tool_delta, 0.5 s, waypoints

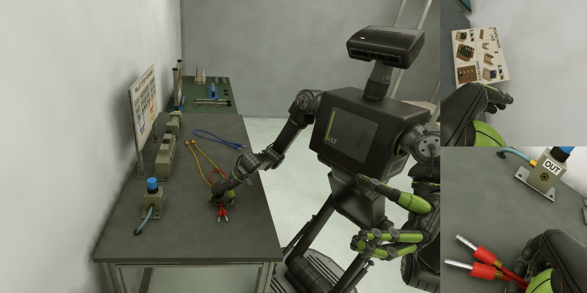R 34 705 754, 1 99 -11, -100 1 1, 1, tips 18 35 105, 19 57 107, 6 44 69, -10 40 61, -21 40 55. L 248 279 313, -94 -13 32, 34 -25 91, 96, tips 15 12 123, 21 -106 124, 4 -106 125, -13 -107 122, -28 -104 102. Base. Camera 1540, 2 49 87, 100 -4 0

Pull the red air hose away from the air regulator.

R514430503499499508499t500502499i500499500m500500501r500501500l500500500 L500500500 B500500500
